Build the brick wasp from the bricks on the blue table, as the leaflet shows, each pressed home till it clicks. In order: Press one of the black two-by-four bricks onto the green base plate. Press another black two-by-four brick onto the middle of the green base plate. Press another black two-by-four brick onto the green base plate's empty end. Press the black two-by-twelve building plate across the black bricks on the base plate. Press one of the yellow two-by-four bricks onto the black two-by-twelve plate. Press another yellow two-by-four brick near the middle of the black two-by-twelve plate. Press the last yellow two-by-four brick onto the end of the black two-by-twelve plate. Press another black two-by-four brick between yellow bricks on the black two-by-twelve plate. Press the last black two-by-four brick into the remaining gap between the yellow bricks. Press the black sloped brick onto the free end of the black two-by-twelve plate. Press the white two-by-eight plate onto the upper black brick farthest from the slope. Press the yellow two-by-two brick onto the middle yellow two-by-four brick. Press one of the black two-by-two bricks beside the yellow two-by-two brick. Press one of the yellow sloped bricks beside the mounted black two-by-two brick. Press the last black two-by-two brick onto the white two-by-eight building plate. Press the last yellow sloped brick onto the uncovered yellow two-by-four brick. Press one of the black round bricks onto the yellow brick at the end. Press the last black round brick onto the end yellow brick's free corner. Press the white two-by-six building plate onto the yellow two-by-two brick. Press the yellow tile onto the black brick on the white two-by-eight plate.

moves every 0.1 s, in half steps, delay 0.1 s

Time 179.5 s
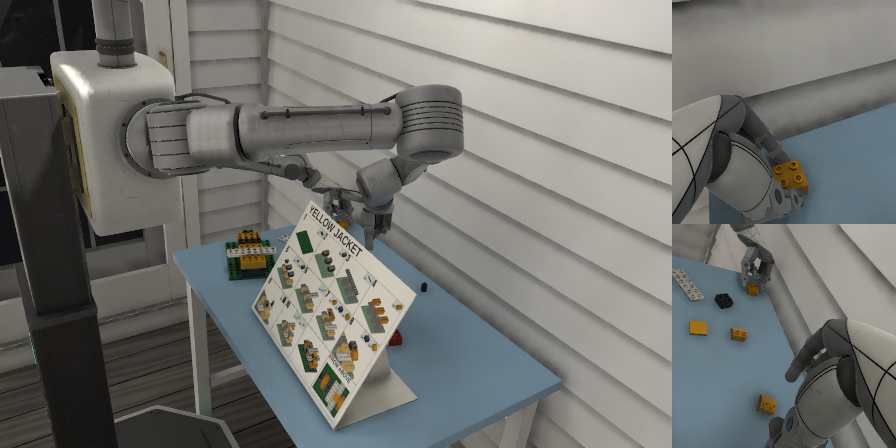C527 R529665552500600500523500597026t515522622i517580624m507547580r489543572e536562460 L515700646523587456411500455014t515470634i517428635m507453579r489456570e395642640

L476448479500502500500t504464485i504536484m500500497r500500497
L454450459498506499500t504465485m500500497r500500497
L436458441498508499500t504465485m500500497r500500497e436494513
L424468432500508500500t504464485m500500497r500499497
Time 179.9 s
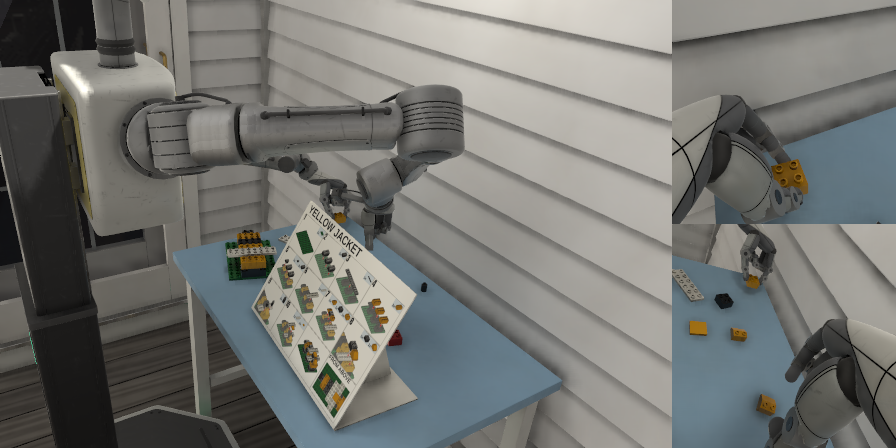C527 R530665552500600500523500597026t515522622i517580624m507547580r489543572e536562460 L510691643522587456410500456012t515469634i517428635m507453575r489456566e388641642

L418476425499510502500t504464485m500500497r500499497
L417480423497512501500t504464485m500500497r500499497
L417482423497512501500t504464485m500500497
L417484423498512499500t504464485m500499497r500499498
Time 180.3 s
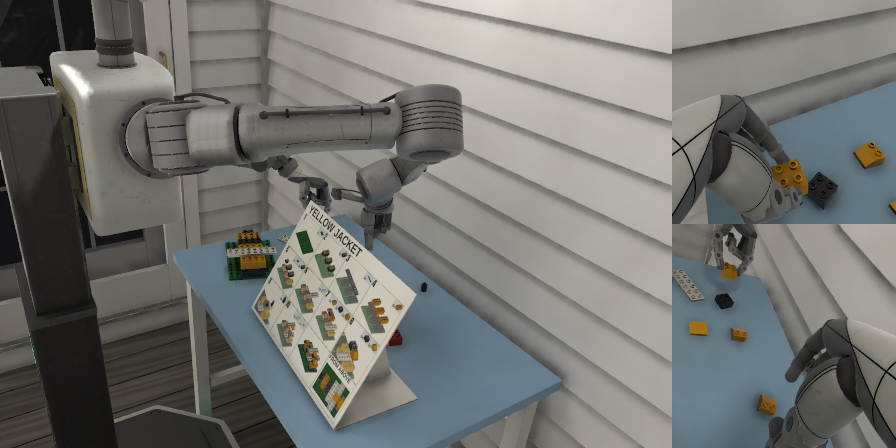C527 R529665552500600500523500597026t515522622i517580624m507547580r489543572e536562460 L495686628519587454408500462012t515469634i517428635m507453571r489455562e372641642

L417484423498512499500t504464485
L415484422497512501500t504464485m500499499r500499499
L416482425499512502500t504464485
L416482425499512502500t504464485
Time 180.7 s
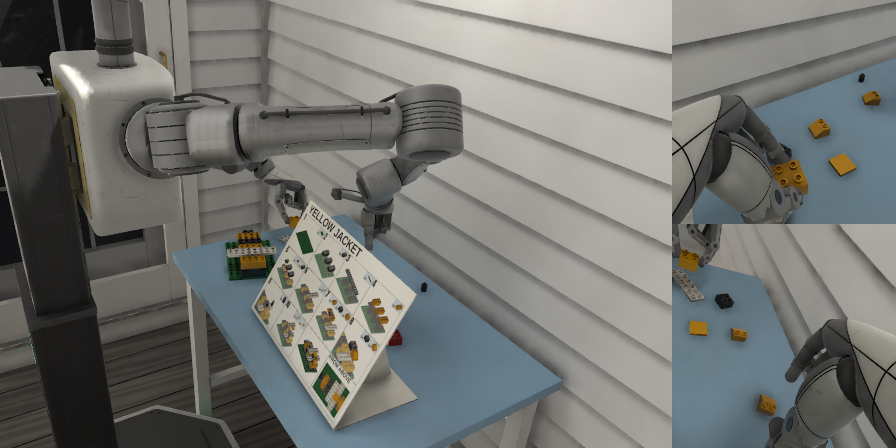C527 R529665552500600500523500597026t515522622i517580624m507547580r489543572e536562460 L478682613516587453405501468013t515469634i516428635m507452568r489454560e357641640

L420484426497510501500t504464485
L424488428497510501500t504464485
L432494435t504464485
L442500446500506500500t503464485
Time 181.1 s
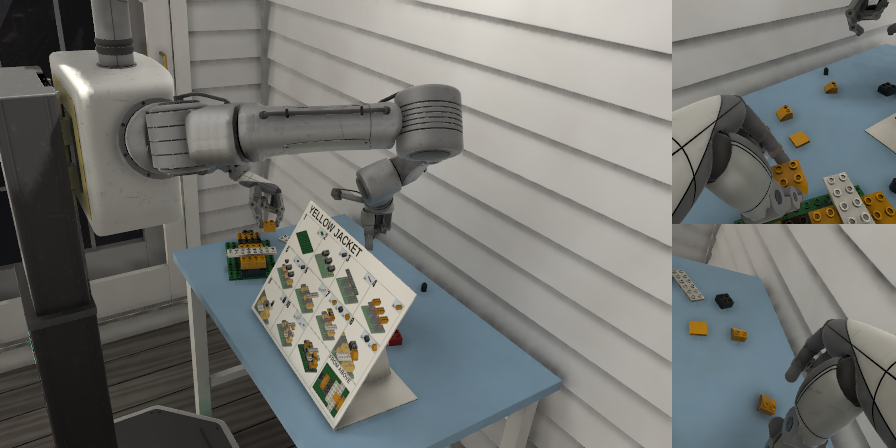C527 R529665552500600500523500597026t515522622i517580624m507547580r489543572e536562461 L461679598513587452403500475013t515469634i516428635m507452568r489454560e343640635

L461514464t503464485
L480522481499504502500t503464485
L492520493t503464485
Lt503464485
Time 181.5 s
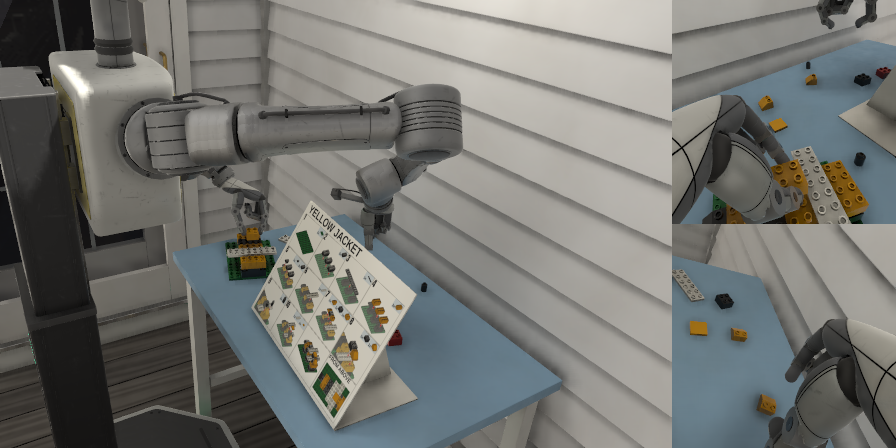C527 R529665552500600500523500597026t515522622i517580624m507547580r489543572e536562461 L453681590511587452403500478013t515469634i516428635m507452568r489454560e336641631

Lt503464485
Lt503464485
Lt503464485
L499500497t503464485
Lt503464485
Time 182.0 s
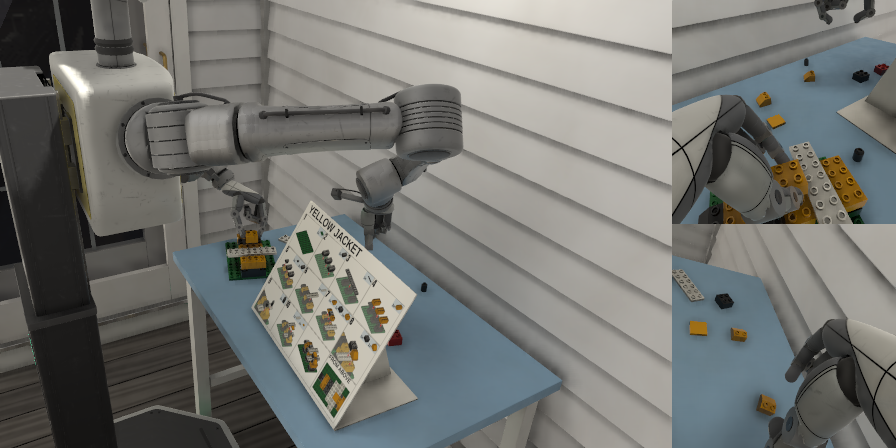C527 R529665552500600500523500597026t515522622i517580624m507547580r489543572e536562461 L453682590510587451402500478013t515469634i516428635m507452568r489454560e336641631

L496506498501500498500t503464485
L494512498t503464485
L494516498499500497500t503464485
L497514497t503464485
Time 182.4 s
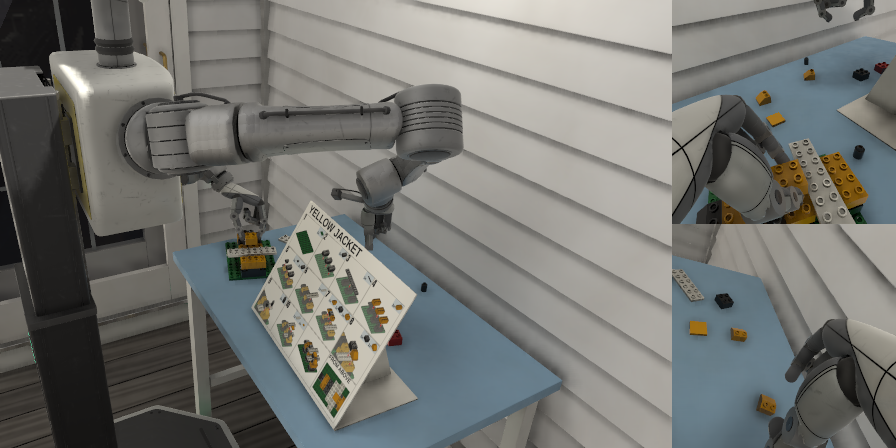C527 R529665552500600500523500597026t515522622i517580624m507547580r489543572e537562461 L452684590511587451402500478013t515469634i516428635m507452568r489454560e335641629

L499510497t503464485
L500504496t503464485
L500502496t503464485
Lt503464485
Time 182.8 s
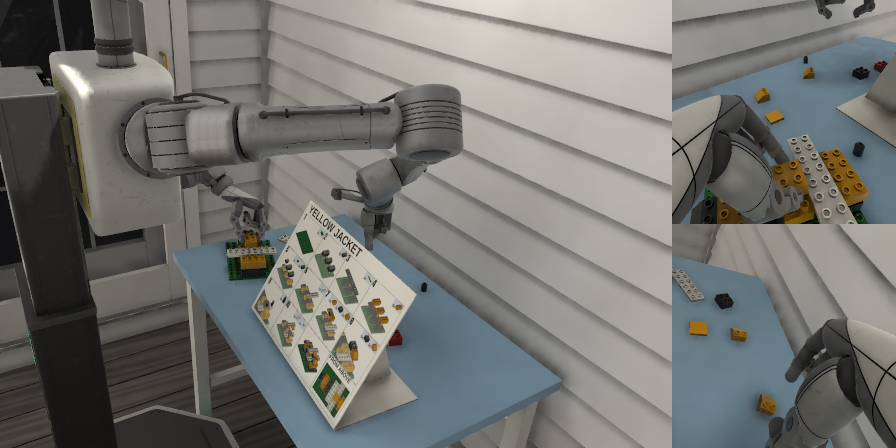C527 R529665552500600500523500597026t515522622i517580624m507547580r489543572e537562461 L452686590512586451402501478013t515469634i516428635m507452568r489454560e335642628

L497502497t503464485
Lt502464485
L497504497t502464485
L498508499t502464485
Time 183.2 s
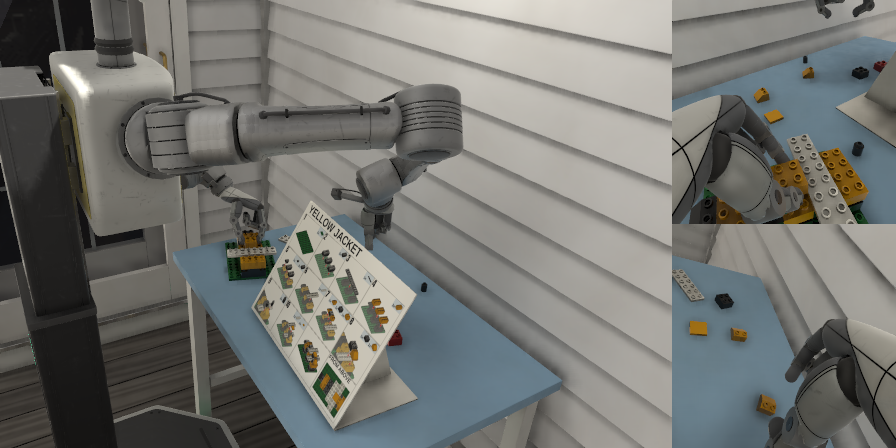C527 R529665552500600500523500597026t515522622i517580624m507547580r489543572e537562461 L452687589512586451402501478013t515469634i516428635m507452568r489454560e335643628

L498516499t502464485
L499520497t502464485
L499518497t502464485
L498514499t502464485
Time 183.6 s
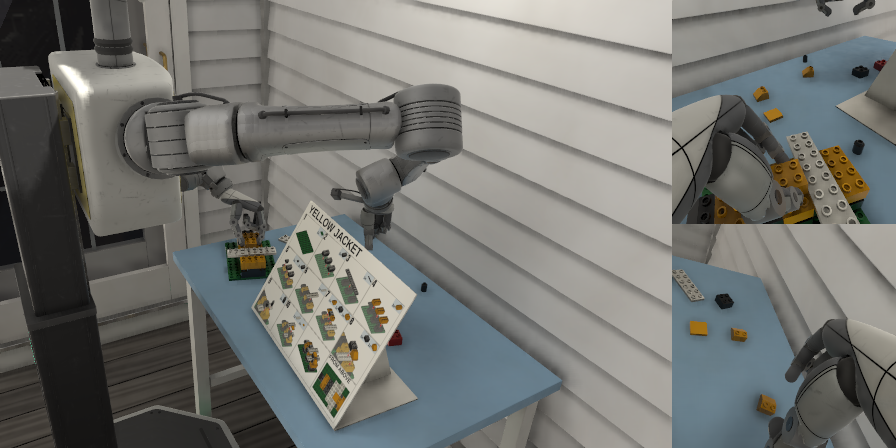C527 R529665552500600500523500597026t515522622i517580624m507547580r489543572e537562461 L452688589512586451402502478013t515469634i516428635m507452568r489454560e335643627

L498508499t504464485
L498504499t504464484
Lt504464485
L498504499t504464484
